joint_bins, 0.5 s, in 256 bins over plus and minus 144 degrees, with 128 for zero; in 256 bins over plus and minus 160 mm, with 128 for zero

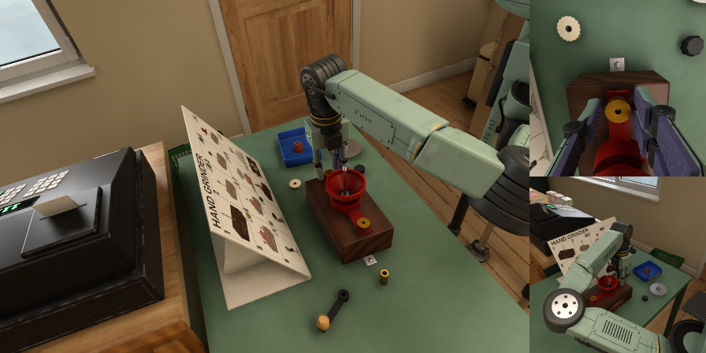R joints -30 112 74 110 64 96 19, 593 -215 107, 0 0 -100, -97 23 0, 34. Torso joints 555. Base. Camera 915 273 672, -23 -69 -69, -87 46 -17

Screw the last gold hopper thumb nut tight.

128 128 128 128 128 128 71 72 128 128 128 128
